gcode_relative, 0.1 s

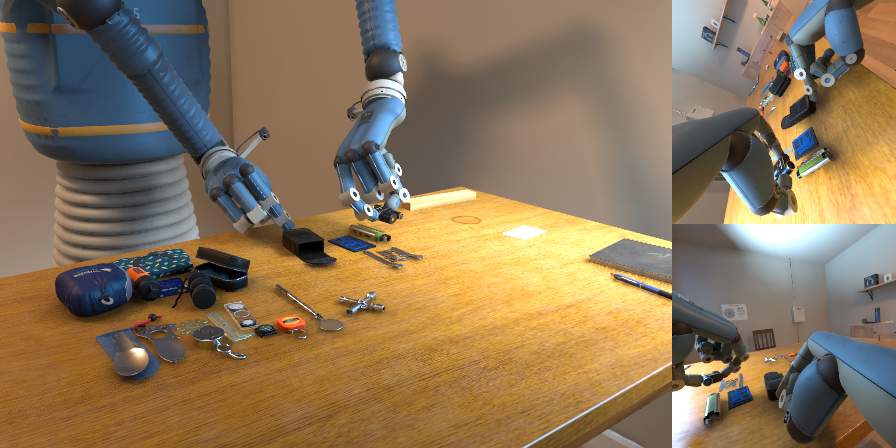R 656 90 25, 71 29 -64, 64 -65 41, 0, tips 37 70 129, 32 77 199, 10 70 120, -18 65 107. L 784 235 55, 42 13 -90, -28 96 1, 19, tips 29 -44 176, 32 -106 178, 11 -72 101, -19 -69 90. Camera 1683 -556 404, -76 57 -29, 60 80 1

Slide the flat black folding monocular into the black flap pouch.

T2 G91 G1 X3.7 Y-21.6 Z-0.4 A-0.2 B0.5 C-3.0 S3.9
